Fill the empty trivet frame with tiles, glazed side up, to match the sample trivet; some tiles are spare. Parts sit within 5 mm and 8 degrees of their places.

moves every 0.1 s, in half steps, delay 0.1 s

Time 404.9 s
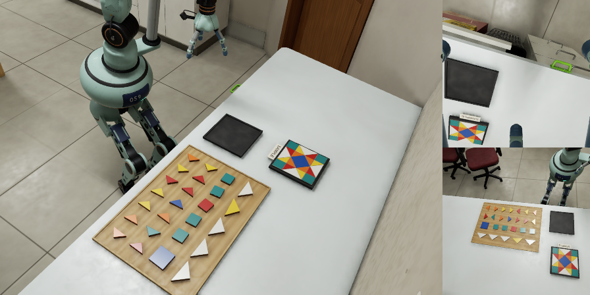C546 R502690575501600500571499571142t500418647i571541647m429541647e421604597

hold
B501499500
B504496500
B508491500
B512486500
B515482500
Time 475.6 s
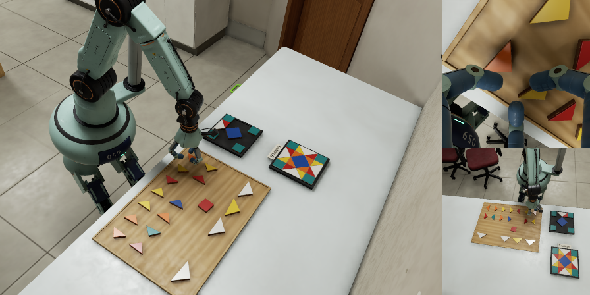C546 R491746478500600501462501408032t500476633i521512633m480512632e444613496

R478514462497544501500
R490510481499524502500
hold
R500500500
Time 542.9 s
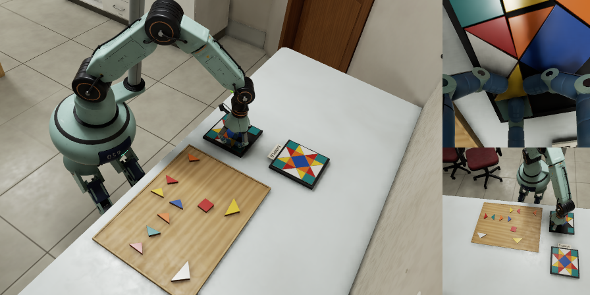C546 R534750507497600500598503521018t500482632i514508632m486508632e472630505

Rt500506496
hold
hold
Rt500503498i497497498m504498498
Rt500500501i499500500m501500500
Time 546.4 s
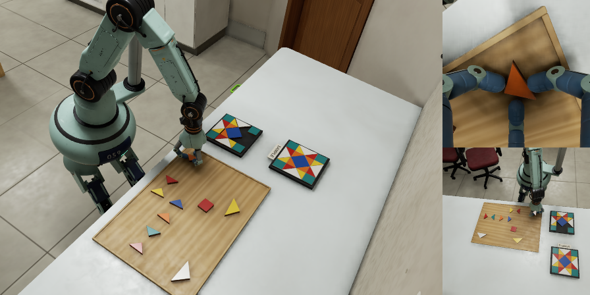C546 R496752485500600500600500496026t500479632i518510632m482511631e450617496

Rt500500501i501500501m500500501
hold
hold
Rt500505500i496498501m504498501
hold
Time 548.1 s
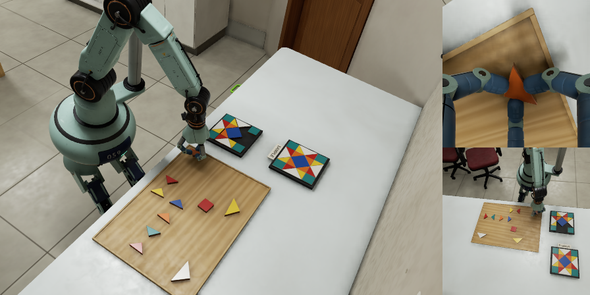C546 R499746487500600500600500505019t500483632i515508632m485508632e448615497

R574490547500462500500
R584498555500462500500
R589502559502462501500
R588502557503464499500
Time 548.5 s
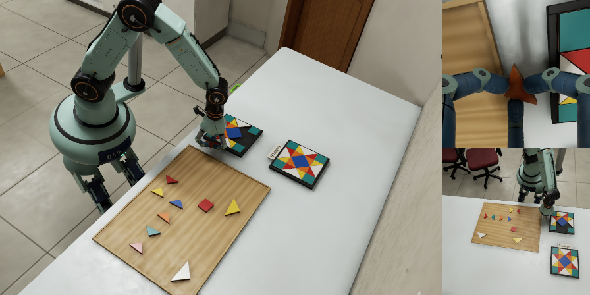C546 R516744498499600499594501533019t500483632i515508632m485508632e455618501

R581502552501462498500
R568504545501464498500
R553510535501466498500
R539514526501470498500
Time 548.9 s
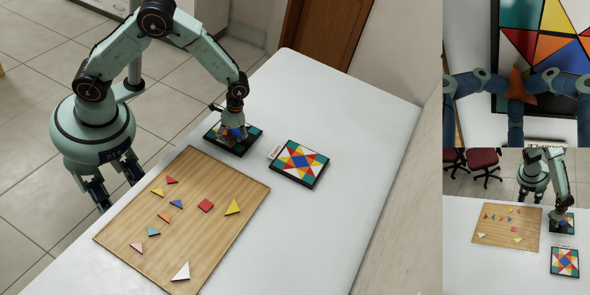C546 R532745509500600500582501558019t500483632i515508632m485508632e466625505

R524514516501480498500
R512512509500488500500
R505506504
hold
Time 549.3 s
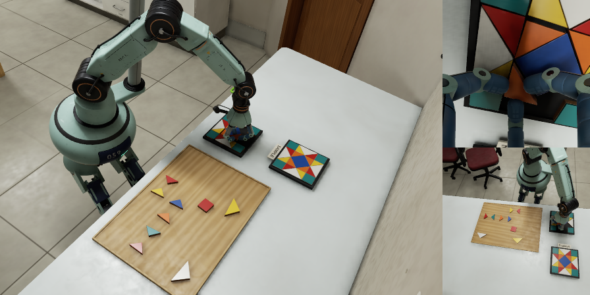C546 R537748512499600500573501568019t500483632i515508632m485508632e471629507

R500500500501500498500t500506496i493495496m508497496
hold
hold
R505500498497502501500
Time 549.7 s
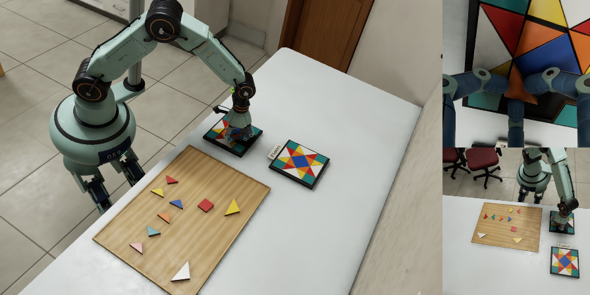C546 R537748512500600500573500568019t500483632i515508632m485508632e471629507

R508502497493502502500
hold
R502504501497500501500
R500508500
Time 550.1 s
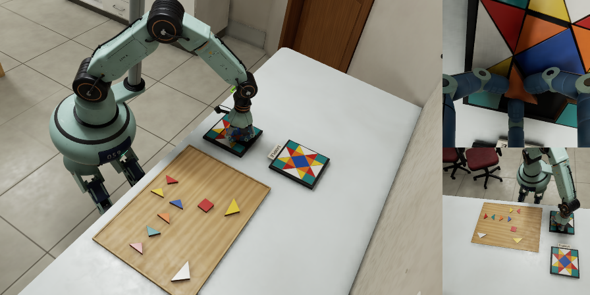C546 R538748511499600497573503568019t500483632i515508632m485508632e472630508

R500510500
R496508499
R494504500
R496500500
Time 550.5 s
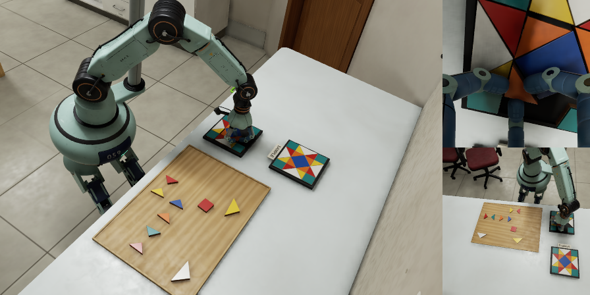C546 R537750511499600496573503568019t500483632i515508632m485508632e473631508

hold
hold
Rt500505497i495497497m506498497
Rt500502499i498499499m502499499
Rt500499500i501500500m499500500
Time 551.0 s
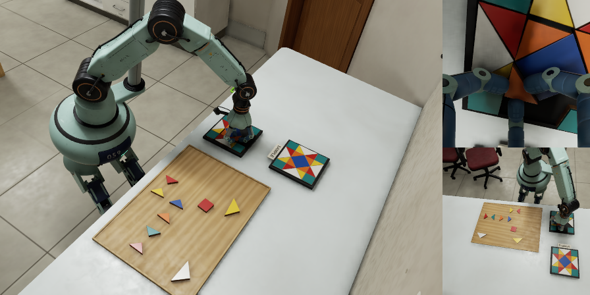C546 R537750511499600496573503568019t500483632i515508632m485508632e473631508

Rt500496500i503501500m497502500
Ri503502500
hold
hold
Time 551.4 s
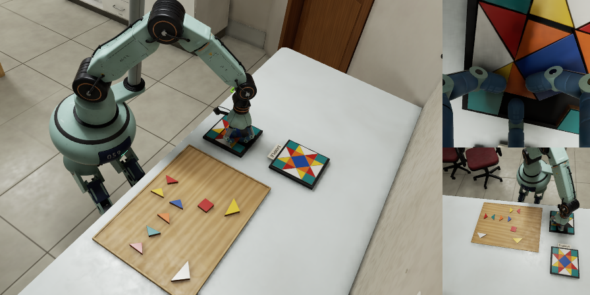C546 R537750511499600496573503568025t500479632i518510632m483510632e473631508

Rt500499500m499501500
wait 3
R500486500t500498500i502502500m498501500
R499474497
R490470486500498500500
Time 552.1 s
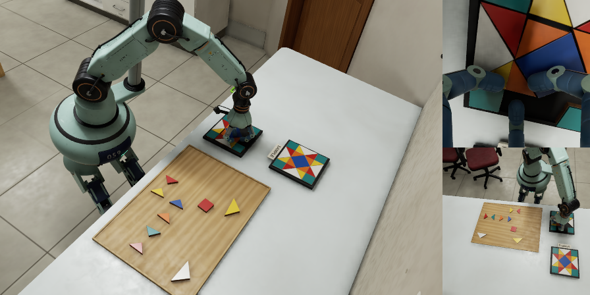C546 R537748511499600496573503568029t500477632i520511632m481511632e472630508

R479474466500496500500
R464486443502496501500
R451494421502496501500
R439498406500494500500
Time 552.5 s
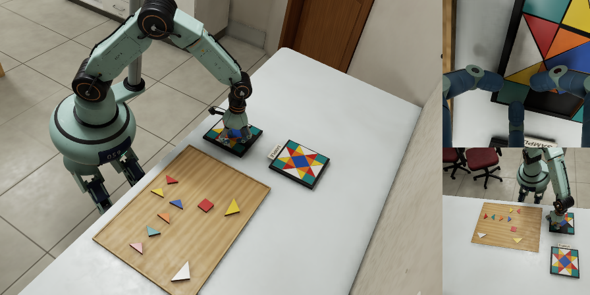C546 R531744502499600497572503570031t500477632i521512632m480512632e467626505

R434500398500494500500
R433500395500496500500
R430500392499496502500
R432498393499494502500
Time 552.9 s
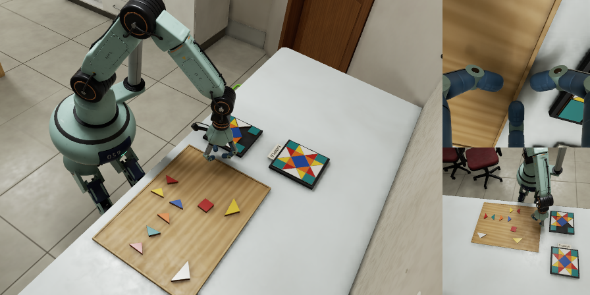C546 R517744480500600498569502572031t500477632i521512632m480512632e458621496

R432498393500494500500
R432500393500496500500
R431500395499496502500
R432500393499494502500
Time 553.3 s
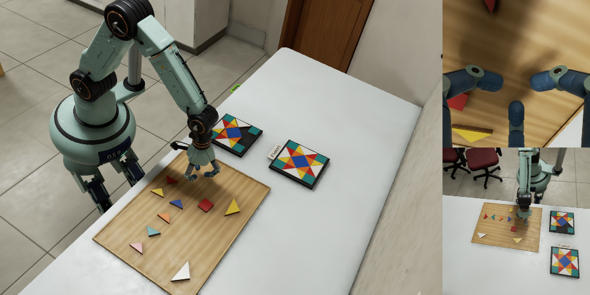C546 R502744456500600499566501575031t500477632i521512632m480512632e450619488

R432500393499494502500
R432500393499496502500
R432500393500496500500
R432502393500494500500
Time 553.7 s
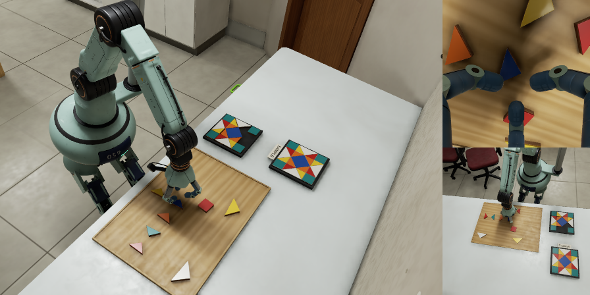C546 R486744433500600499563501578031t500477632i521512632m480512632e445620480

R433502395499494502500
R432506393499496502500
R433512395500496500500
R439514406500494500500
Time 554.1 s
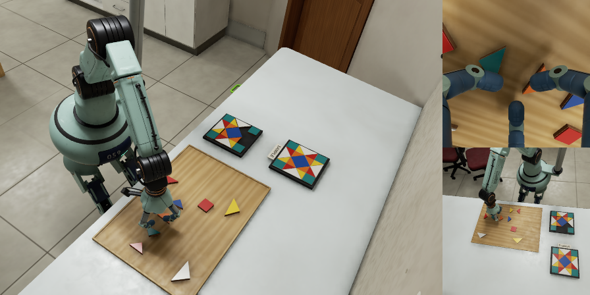C546 R472744410500600500560500580031t500477632i521512632m480512632e441625469

R451514421
R466516444497496501500
R476516463
R488510481
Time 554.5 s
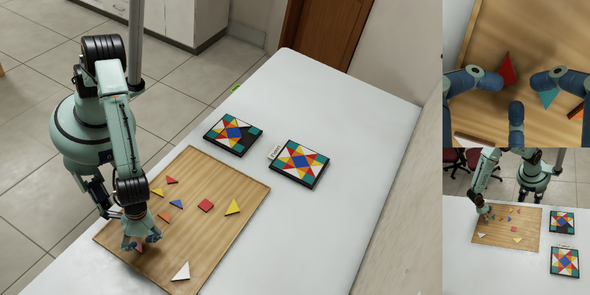C546 R462748395500600500557500582031t500477632i521512632m480512632e438632459

hold
R500500500500500500500
hold
hold
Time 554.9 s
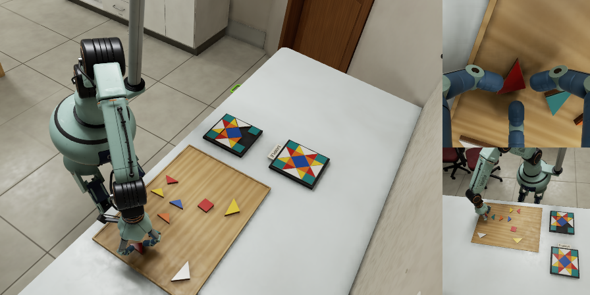C546 R461748393500600500557500582031t500477632i521512632m480512632e437633457

R503510499500498500500t500501500
R505518498t500503500i497498499m503498499
R505520498500498500500t500502500i498499500m502499500
R503516499t500502499i497498498m503498498
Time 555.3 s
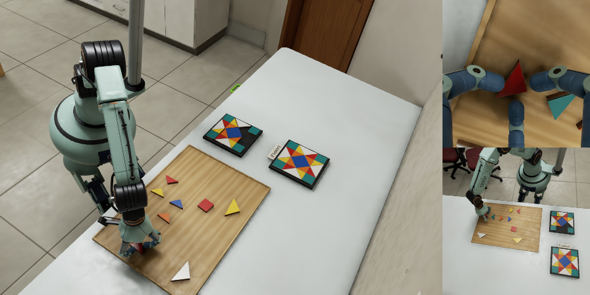C546 R461751393500600500556500583028t500478632i519511632m481511632e438634456

Rt500499500i501500500m500500501
Rt500500501i500500501
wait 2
Rt500505500i496497500m505497500
hold
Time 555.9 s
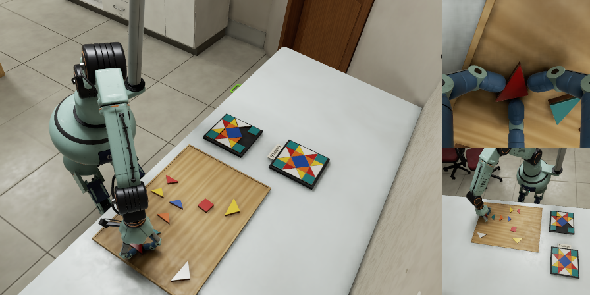C546 R461752393500600500555500583027t500479633i519511633m481511633e438635455

Rt500504500i496497500
Rt500501499i497499498m503498498
R500502500t500504497i494497496m506497496
Rt500506495i491495493m508495493
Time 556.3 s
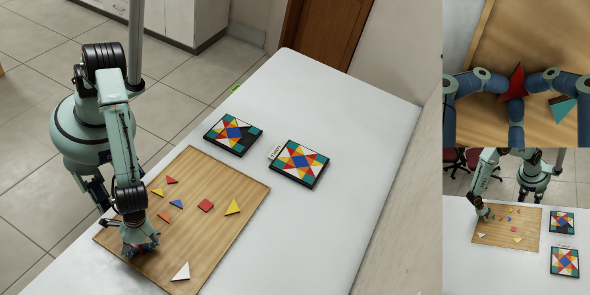C546 R461752393500600500555500583019t500483633i516509633m485509633e438635455

Ri492495494
hold
Rt500505497
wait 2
R500488500
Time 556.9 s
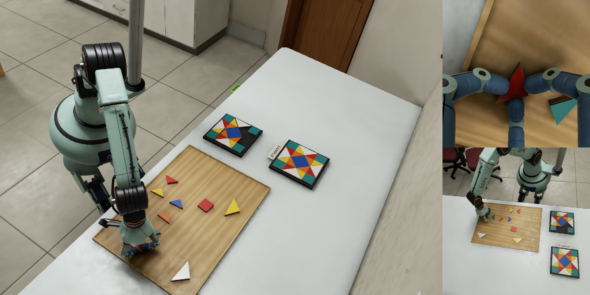C546 R461753393500600500555500583019t500483632i515509632m485508632e438635455

R501476503500502500500
R508470514500512500500
R518472526500522500500
R532476546500534500500
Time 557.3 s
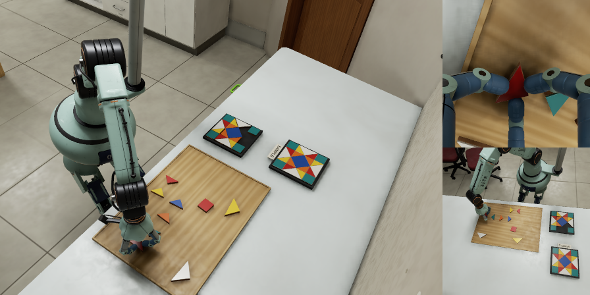C546 R462748394500600500559500581019t500483632i515509632m485508632e438633458

R542480565500542500500
R552488582500544500500
R562496596500546500500
R564500601500546500500
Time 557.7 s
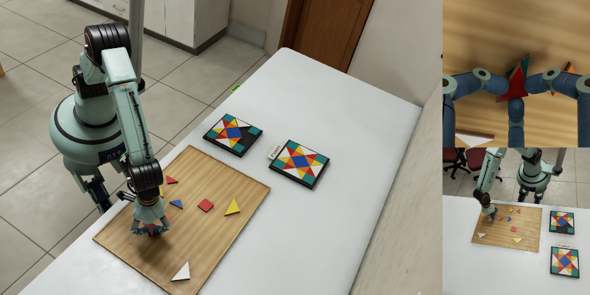C546 R471744408500600500579500561019t500483632i515509632m485508632e440626466

R564500601502544501500
R564500601502544501500
R564500601500546500500
R564500601501546498500
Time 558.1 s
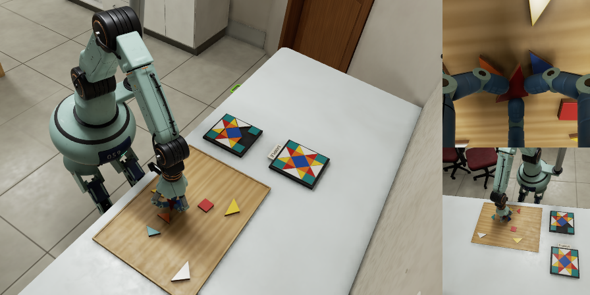C546 R485744430499600499595501531019t500483632i515509632m485508632e445622477

R564500601501546498500
R564500601503546499500
R566500602503546499500
R565500599501544498500
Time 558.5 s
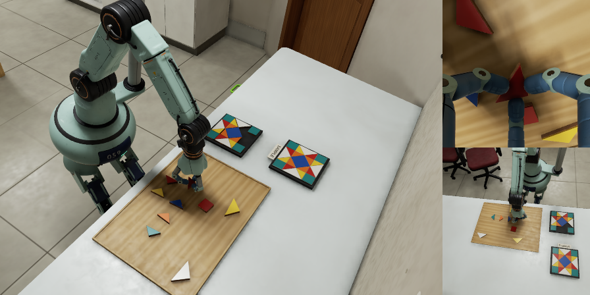C546 R499744452500600499600500496019t500483632i515509632m485508632e449620485

R564502601500544500500
R566502602502546501500
R567500600503546499500
R566500602501546498500
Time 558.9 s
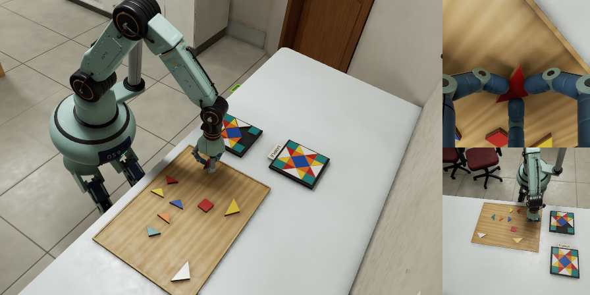C546 R513745474499600499593501463019t500483632i515509632m485508632e456621493

R564500601501546498500
R566500602501546498500
R565502599501544498500
R564502601501546498500
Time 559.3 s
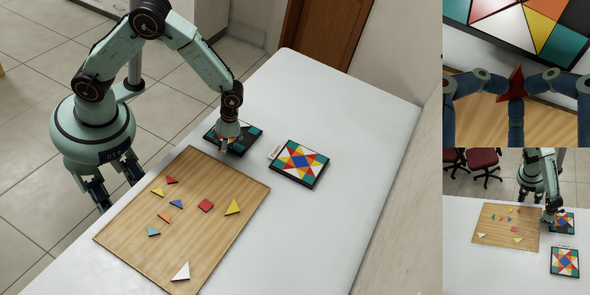C546 R527744497499600499575500434019t500483632i515509632m485509632e464624501

R564502601501546498500i492494494m508496495
R558502590501546498500
R550504577503544499500
R539508560503542499500
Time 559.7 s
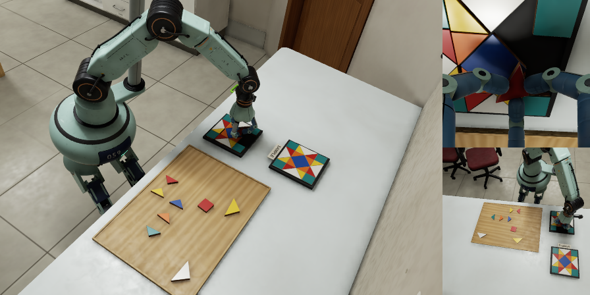C546 R541745518500600499548499412019t500483632i515509632m486509632e473630510

R530514546501536498500
R517514528501524498500
R510512514500514500500
hold
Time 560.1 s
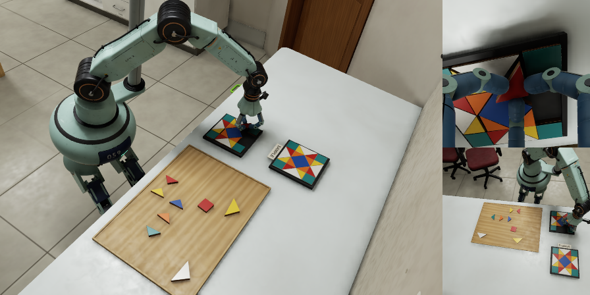C546 R547747528500600500524500403019t500483632i515509632m486509632e478636515

hold
R500500500501500498500
hold
hold
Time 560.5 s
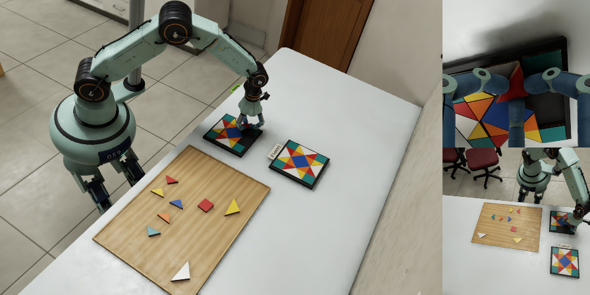C546 R548748529500600500522500402019t500483632i515509632m486509632e479636516

R497502497m507495495
R498504495500502500500
R497506497
R498510499
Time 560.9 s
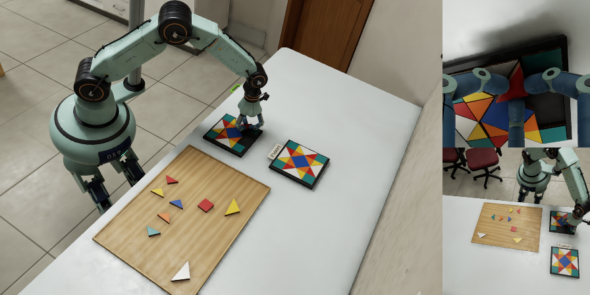C546 R548748528500600500521500402019t500483632i515509632m486509632e478636515

R502510501
R504506501
hold
hold
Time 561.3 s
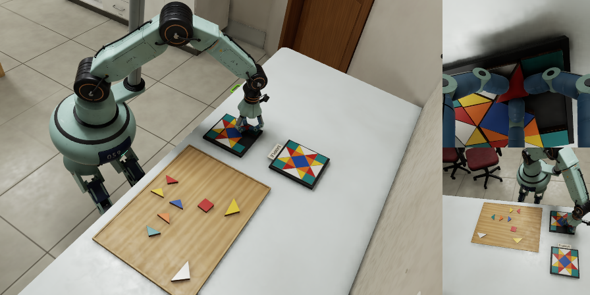C546 R548750528500600500521500402019t500483632i515509632m486509632e479637515

hold
Rt500502499i496497497m503497498
Rt500501500i499500500m501500500
Rt500498500i502501500m498501500
Rt500497500i503502500m497502500
hold
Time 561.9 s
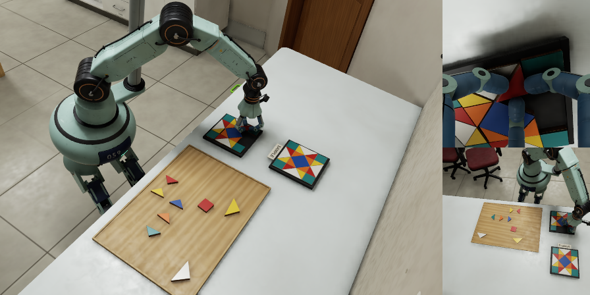C546 R548750529500600500521500402019t500482632i516509632m485509632e479637516

Rt500498500m498501500
Rm498501500
hold
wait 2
R500486500t500497500i503501500m498501500
